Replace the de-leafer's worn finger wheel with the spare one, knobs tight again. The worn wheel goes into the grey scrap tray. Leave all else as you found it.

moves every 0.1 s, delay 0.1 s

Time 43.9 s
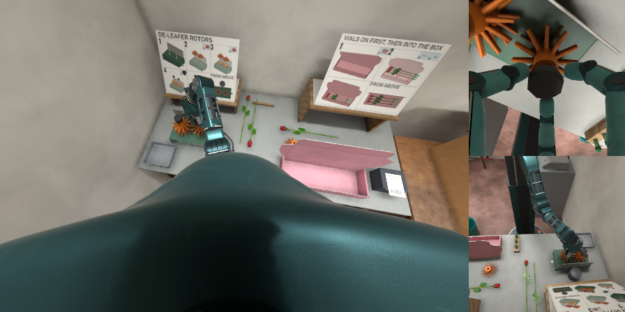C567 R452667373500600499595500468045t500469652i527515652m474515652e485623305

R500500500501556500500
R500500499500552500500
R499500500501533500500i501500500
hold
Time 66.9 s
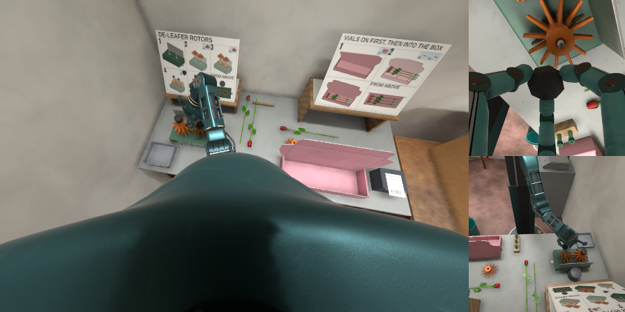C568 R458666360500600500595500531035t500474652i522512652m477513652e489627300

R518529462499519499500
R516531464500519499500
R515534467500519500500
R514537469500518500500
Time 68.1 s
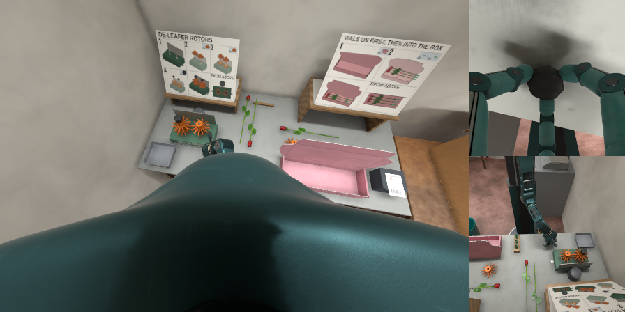C568 R471705331500600500594500466035t500474652i521512652m477513652e498642260

Ri482488491m517489492
Ri482488491m517489492
Ri482488491m517489492
Ri482488491m517488492
Ri482488491m517488492
R500501500i482488490m517488491
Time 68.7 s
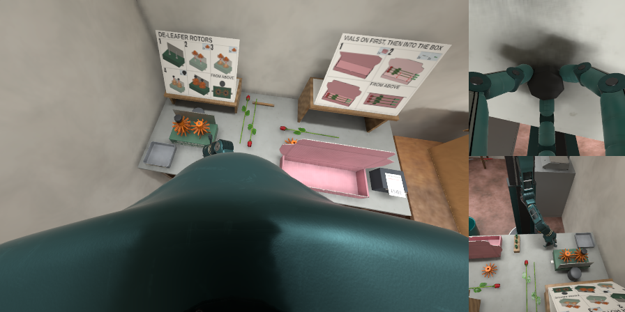C567 R471707331500600500594500466035t500474652i522512652m477513652e498642261

Rt500508497i491494496m509494496
Rt500499500i499500500m501500500
Ri501500500m499500500
Rt500499500i501501500m499501500
Rt500498500i501501500m498501500
Rt500497500i502501500m498501500
Rt500495500i506503500m496503500
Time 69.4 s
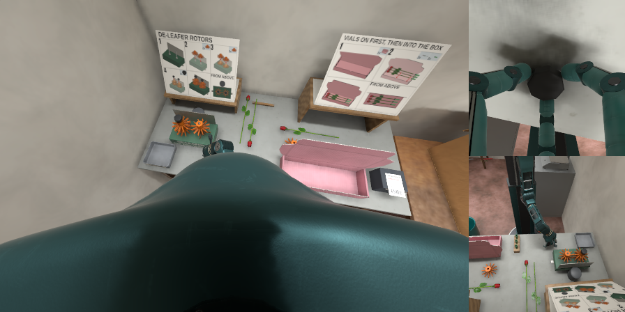C568 R472707331500600500594500466041t500470652i524514653m474515652e498642261

Rt500497500m497502500
hold
Ri501501500
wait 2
R500494500
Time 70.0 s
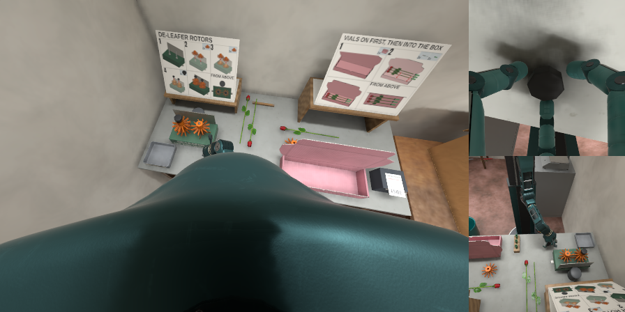C567 R472707331500600500594500466049t500467652i529517653m471516652e498642261

R500485500
R499473501501500500500
R498461504503501501500
R495453511504502502500
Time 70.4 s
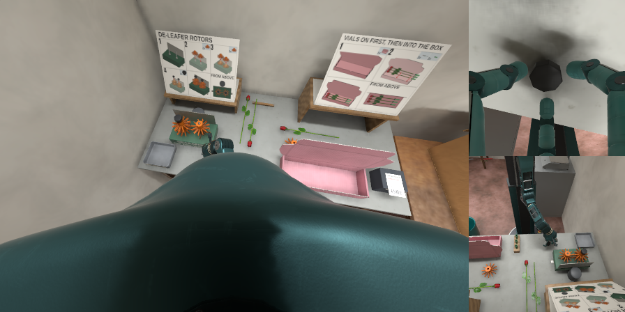C568 R471696332499600502594502466049t500467652i529517653m471517652e498642260

R491452519505502502500
R487456527506501502500
R485460533507501503500
R483465537507501503500
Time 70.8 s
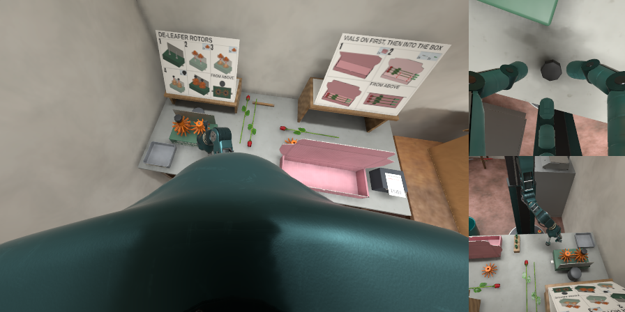C567 R467679341496599510593507464049t500467652i529517653m471517652e496641268

R481468540507501503500
R480472541508501504500
R480476543508502504500
R481482541507502503500
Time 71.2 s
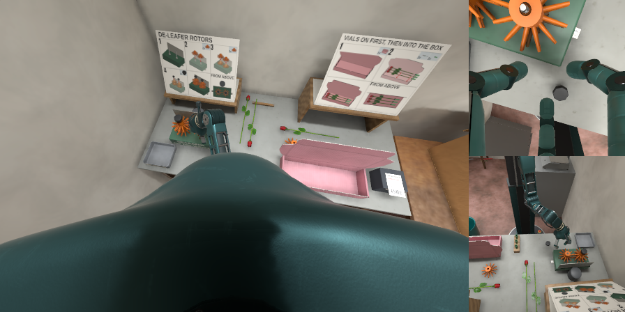C568 R458666359491597521592516464049t500467652i529517653m471517652e492636282

R484490535506501502500
R489503524505500502500
R495517512
R499524503
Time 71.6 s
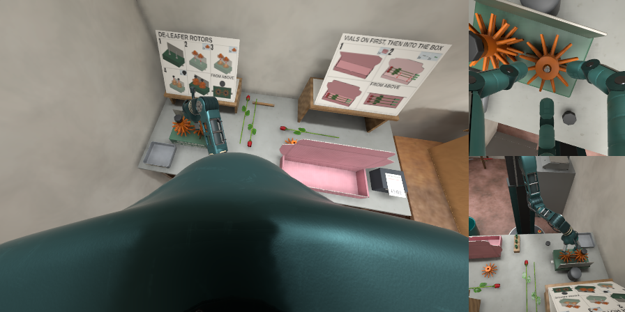C568 R452664372489595528591521464049t500467652i529517653m471517652e490634288

R500524499
R500521499
R500518500
R500512500
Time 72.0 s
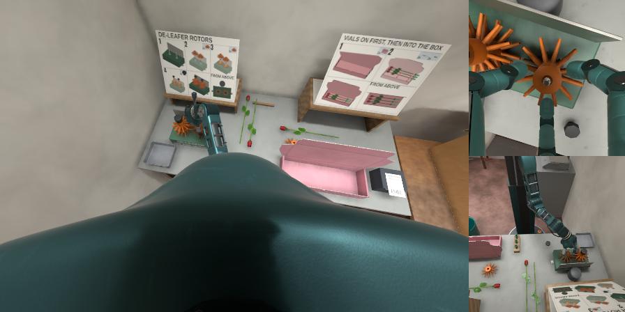C567 R452673372489595528591522464049t500467652i529517653m471517652e491635287

R500505500
hold
hold
hold
hold
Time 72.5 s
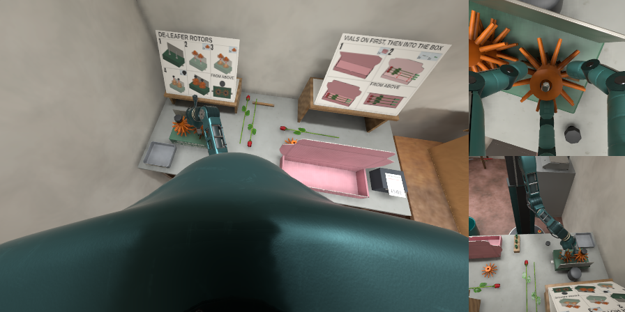C568 R452676372489595529591522464049t500467652i529517653m471517652e491635286

hold
R499500500
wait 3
Rt500505500i495497500m504498500
hold
Rt500505500i495497500m504498500
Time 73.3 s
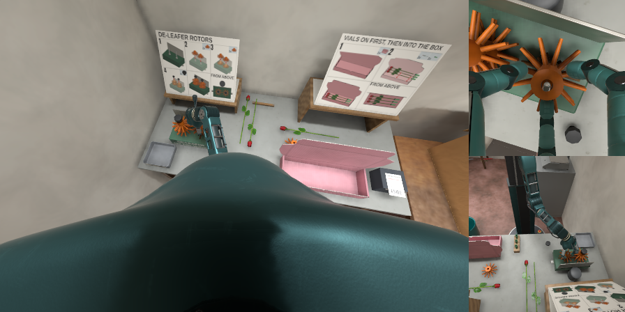C567 R452676372489595529591522464045t500470652i527516653m473516652e491635286

Rt500505500i495497500m504498500
Rt500505500i495497500m504498500
Rt500505500i495497500m504498500
Rt500505500i499499499m504498500
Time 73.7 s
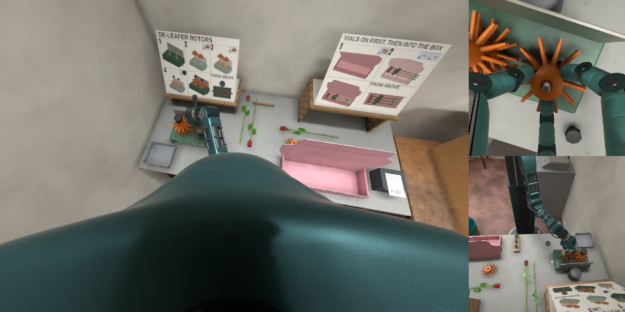C567 R452676372489595529591522464034t500475653i522513653m477513652e491635286

Rt500503499i496498498m503498499
Rt500507497i489494495m509495496
Rt500509496i486492494m512493495
R500495500t500509496m511494495
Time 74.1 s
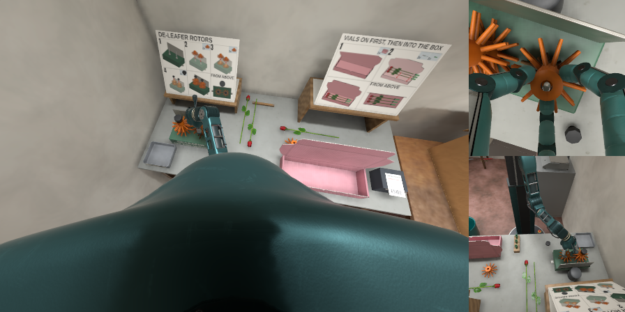C568 R452676372489595529591522464031t500477653i521512652m479512652e491635286

R500486500
R500476500
R500470500m511494495
R500468500m512493494
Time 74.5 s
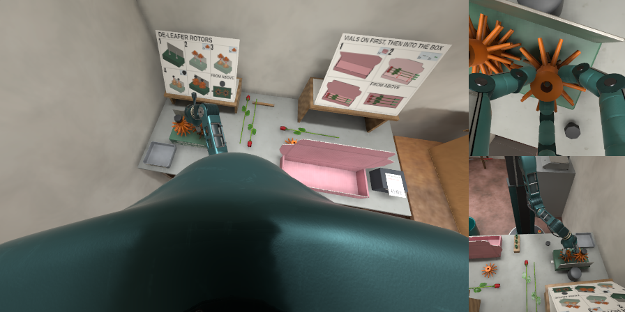C568 R452669372488595529591522464030t500478652i520512652m479512652e490634288

R500468500t500510495i485492493m514492493
R499471494t500511495i484491492m515492493
R498477486500499500500t500512495i483490492m516491492
R496489474500497500500
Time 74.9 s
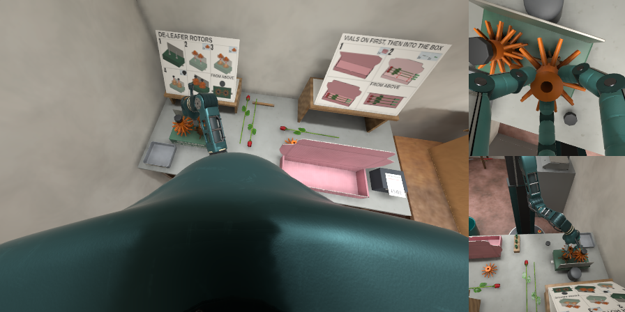C568 R451656370488595529591522464029t500478652i520512652m479512652e489633289

R494502463499495500500
R492515457499494500500
R492525457499493500500
R493532460499494500500
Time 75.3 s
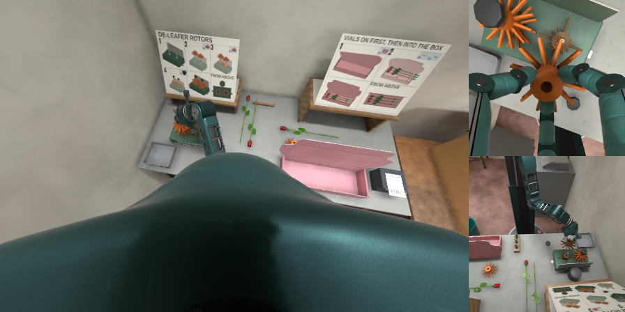C567 R449658355486595527593522471029t500478652i520511652m479512652e492638276

R493537464500494500500
R494541468500494500500t500507497i488494495m511494495
R496544473500495500500i488494495
R497547478500496500500i488494495
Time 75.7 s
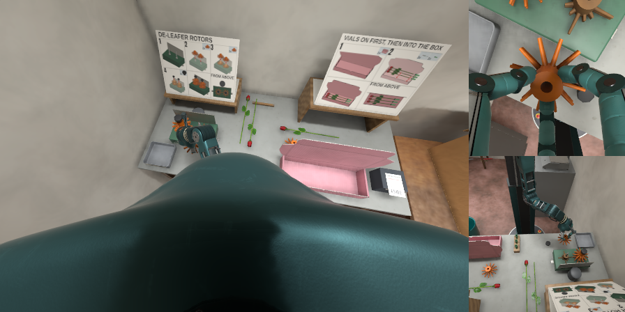C567 R446675340484595526596521479030t500478652i520512652m479512652e496642261

R497549484500496500500t500508497i487493494m512494494
R498545489t500510496i486492493m514493493
R499537494500499501500t500511495i484492492m516492492
R500527497t500512495i483491492m516491492
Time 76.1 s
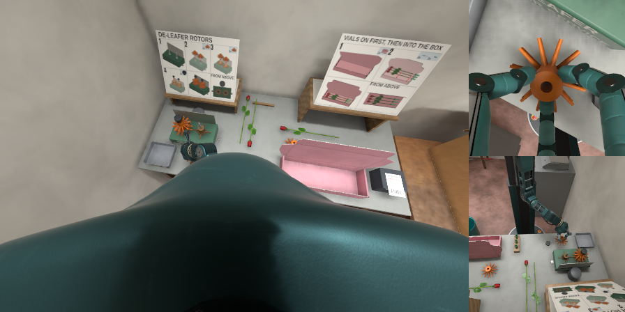C567 R445694333483595525596521484030t500478652i520511652m479512652e498642256

R500517499i483491492
R500511500i483491492
R500509500t500507497i488494495m511494495
R500507500i488494495
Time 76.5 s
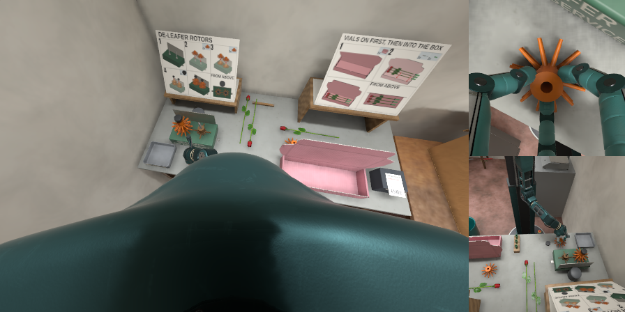C567 R445702333483595525596522484029t500478652i520511652m479512652e498642256

R500503500501500500500i488494495m512494495
Ri488494495m512494495
hold
hold
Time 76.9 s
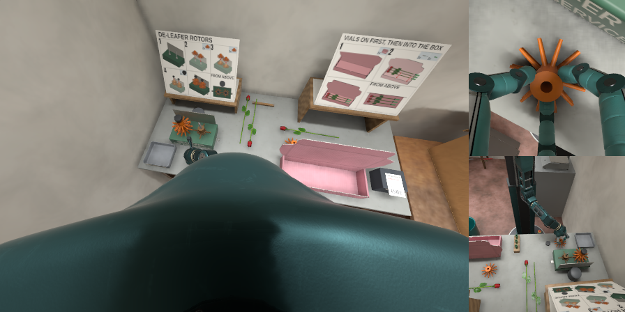C567 R445703333483595526596522484030t500477652i520512652m479512652e498642256

Rt500504499i494497498m506497498
Rt500500501i499500500m501500500
Rt500499500i501500500m499500500
Rt500499500i501501500m499501500
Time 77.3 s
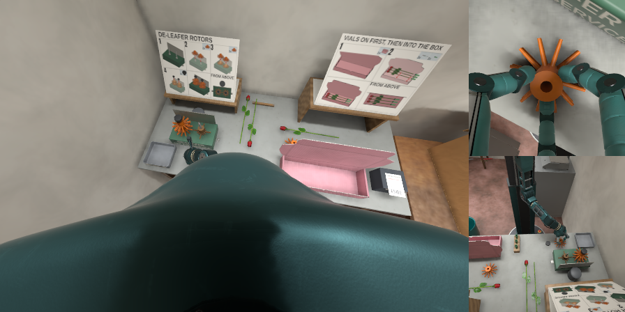C567 R445703333483595526596522484033t500476653i521512653m478513652e498642256

Rt500498499i502501500m498501500
Rt500498500m498501500
Rt500492500i507504500m494504500
Rt500493500m495503500
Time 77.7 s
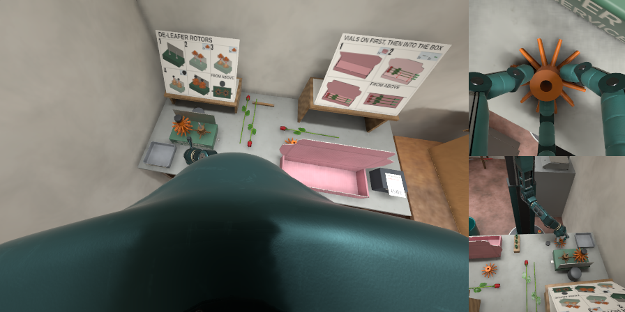C568 R445703333483595526596522484037t500474652i523513653m476514652e498642256

hold
Rt500498500
hold
hold
R500494500
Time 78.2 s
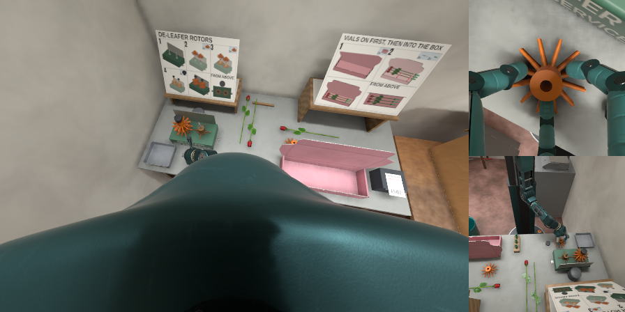C567 R445703333483595526596522484049t500467652i529517653m471517652e498642256

R500484500
R501474503
R501465509500501500500
R503459518499504500500
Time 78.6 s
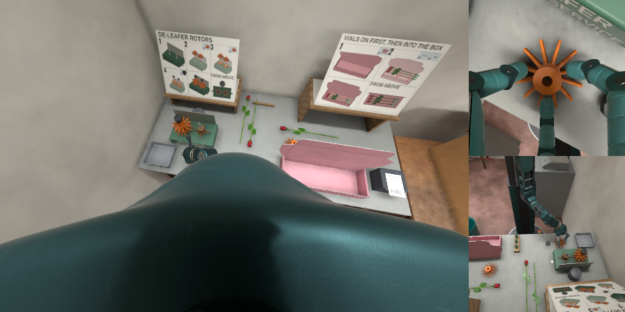C567 R445695334483595526596522484049t500467652i529517653m471517652e498642256

R505458528499506500500
R506458536500506499500
R506459539500506499500
R507461540500507500500
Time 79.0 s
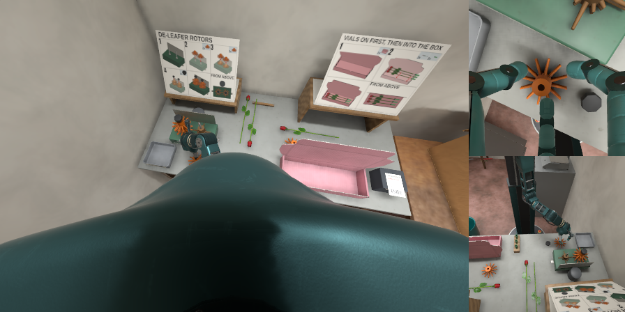C568 R448675349485595527594522475049t500467652i529517653m471517652e494640268

R507463541500507500500
R508468541500506500500
R507474539500505500500
R506488532500504500500
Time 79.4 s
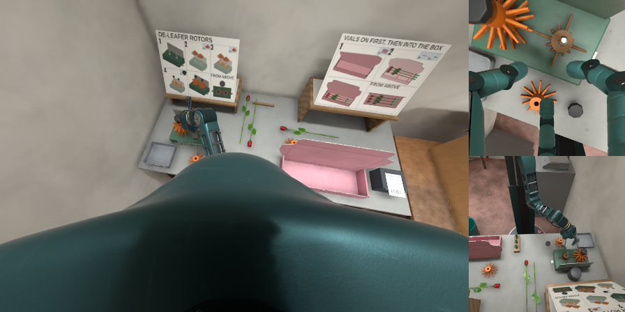C567 R450662364487595528592522467049t500467652i529517653m471517652e490635285

R504506522501503500500
R502520512501502500500
R501528504
R500533500
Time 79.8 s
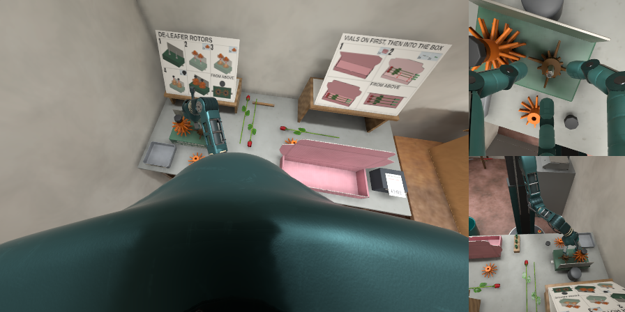C568 R452666372488595528591522464049t500467652i529517653m471517652e490634288

R500535500
R500532500
R500527500
R500522500
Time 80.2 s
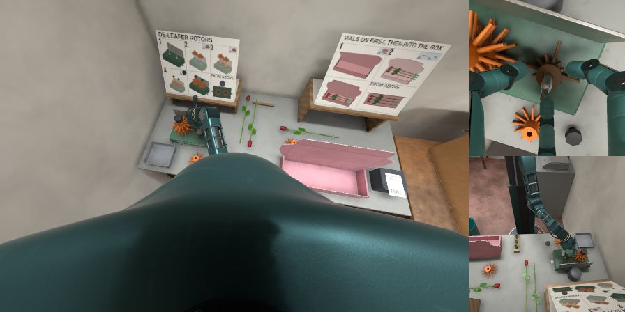C568 R452680372488595529591522464049t500467652i529517653m471517652e491635286

R500518500
R500512499
hold
R500501500
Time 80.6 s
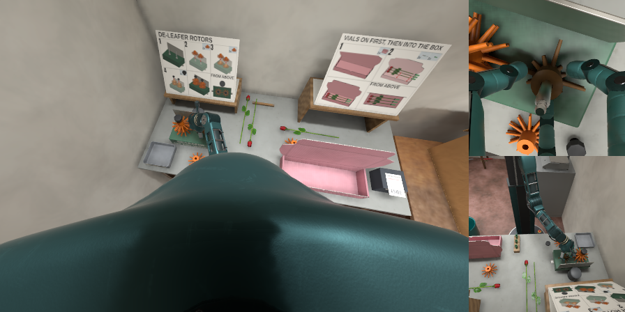C567 R452687372488595529591522464049t500467652i529517653m471517652e491635285

hold
hold
Rt500504500i495497499m504498500
hold
Rt500505500i495497500m504498500
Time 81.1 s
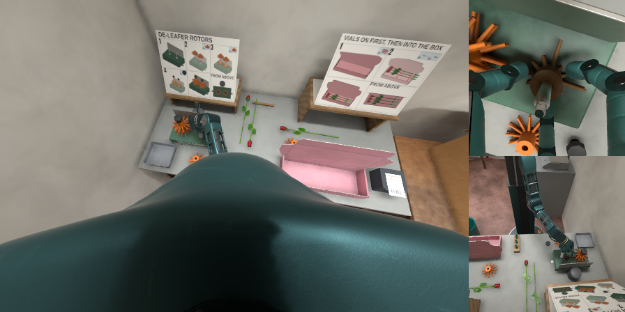C567 R452687372488595529591522464043t500470652i526515652m474515652e491635286

Rt500504500i496498500m504498500
Rt500504500i496498500m504498500
Rt500504500i496497500m504498500
Rt500504500i496498500m504498500
